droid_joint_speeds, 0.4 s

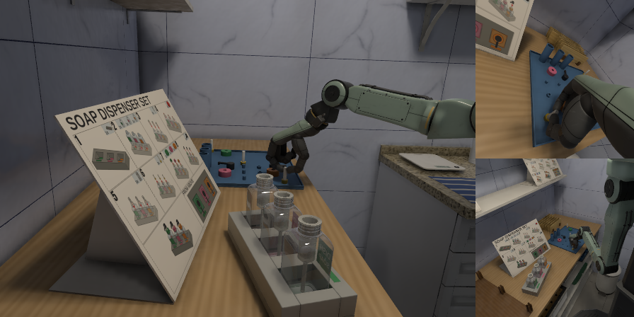R joints 23 -6 103 8 -61 -13, 514 -136 35, 0 0 -100, 98 -20 0, 0, tips 22 41 129, 25 67 131, 8 52 90, -14 48 80. Torso joints 755. Base. Camera 295 766 341, 36 -89 -28, -92 -39 4

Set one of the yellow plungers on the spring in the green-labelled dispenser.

[0.00, 0.00, 0.06, -0.01, -0.05, 0.01, 1.00, 0.000, -0.001, -0.004, -0.001, 0.001, -0.003, 0.000, -0.003, -0.010, 0.000, 0.000, -0.011, 0.000, 0.000, 0.000, 0.000]
